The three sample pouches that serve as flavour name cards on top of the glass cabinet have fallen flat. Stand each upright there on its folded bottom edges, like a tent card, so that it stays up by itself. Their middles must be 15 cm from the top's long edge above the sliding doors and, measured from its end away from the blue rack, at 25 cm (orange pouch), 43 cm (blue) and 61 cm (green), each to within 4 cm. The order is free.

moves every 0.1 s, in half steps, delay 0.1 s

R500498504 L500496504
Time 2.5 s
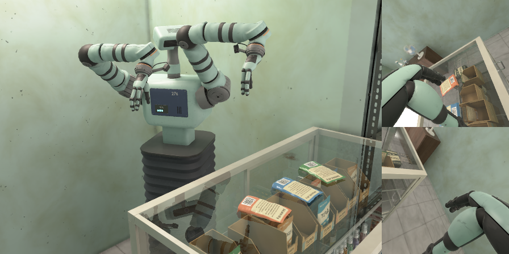C518 R453577562500600500464500407080t513490603i518589604m503590605e394535618 L546560538500600500536500593081t513510603i518411604m503411605e497519598

R489496510 L498502492499500502500t500494501i500506501m500506500
R475492517 L498508473498500503500t500489501i500511501m500512500
R456488529 L500518452495500504500t500489501i500512501m500512500
R435484539 L498530432494500506500t500488500i500511500m500512500
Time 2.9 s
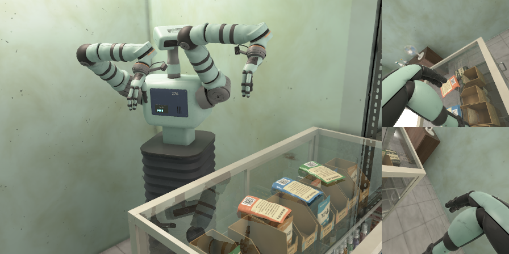C518 R448576565500600500464500407080t513490603i518589604m503590605e389535622 L547563531498600499536502593067t513501605i518421606m503421605e499521594

R422484548 L496540424496502507500t500497500i500501500m500501500
R417484552 L498546421494502506500t500492500i500504500m500502500
R417482552 L498552421493500507500t500497500m500504500
R420480551 L499554423493500507500t500496500i500501500m500502500
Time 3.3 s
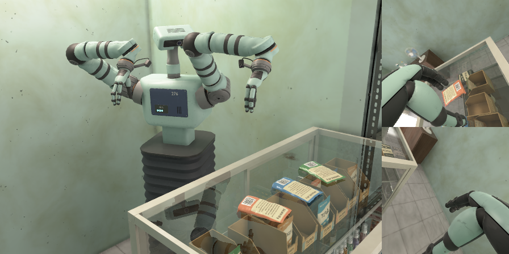C518 R430573575500600500464500407080t513490603i518589604m503590605e374535636 L546573513493600496537507593054t513493605i518427606m503426605e505527582

R429482547 L501556425493500507500t500492500i500505500m500504500
R441486541 L501560425493500507500t500499500i500499500m500501500
R453488529 L500564426493500507500t500495500i500504500m500503500
R464490522 L501566427493500507500t500503500i500500499m500501500
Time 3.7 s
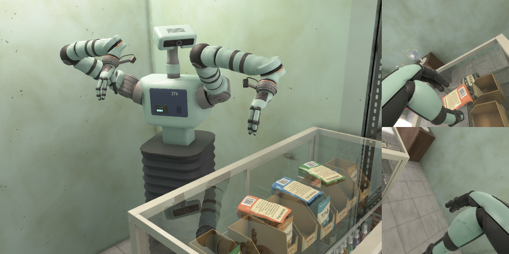C518 R416570584500600500464500407080t513490603i518589604m503590605e364537649 L545587496487599492537512592048t513489605i518429606m504429605e512538571

R479494515 L502566430493500507500t500503500
L501568432493500507500i500499500e538560460
R501496503 L502570437491500506500e534568462
L503572443490500508500e528584463
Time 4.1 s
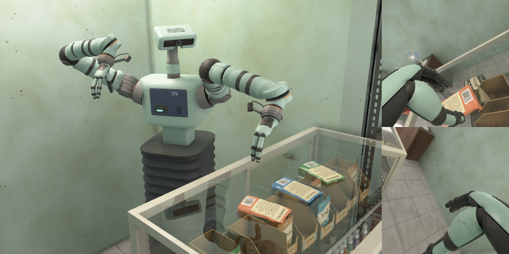C518 R413569585500600500464500407080t513490603i518589604m503590605e363537652 L545602481482598488536518591050t513492605i518429605m504429605e520552562

L500568452492500509500e524590466
L499560464492500509500e520580477
L500548478493500507500e518562483
L501538491495500504500
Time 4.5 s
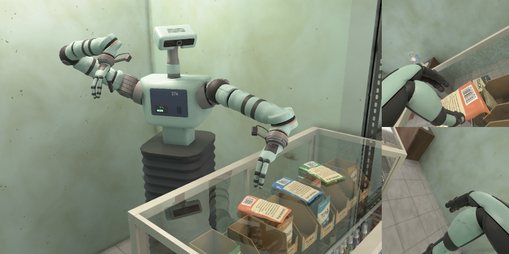C518 R414569585500600500464500407080t513490603i518589604m503590605e363537652 L545617471476596484535524590050t513492605i518429605m504429605e524568556

L499522497496500502500
hold
hold
hold
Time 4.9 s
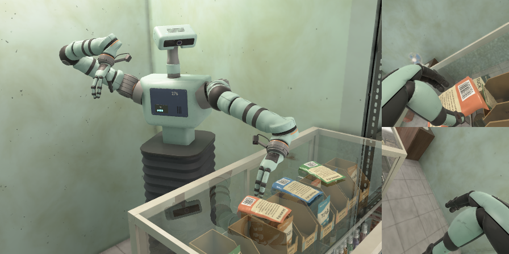C518 R414569585500600500464500407080t513490603i518589604m503590605e363537652 L545620471475595483535526590050t513492605i518429605m504429605e525571556

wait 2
R500496504 L498494506
hold
R498496506 L500494504
hold
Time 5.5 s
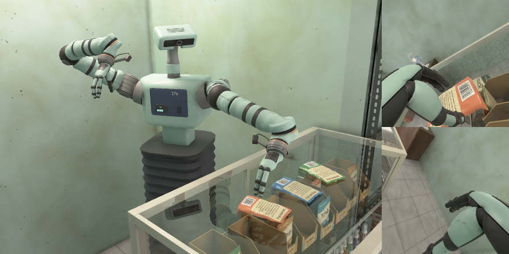C518 R414569585500600500464500407080t513490603i518589604m503590605e363537652 L545619471475595483535526590050t513492605i518429605m504429605e525570556

hold
hold
L500498500496508491500
L502500497495516482500
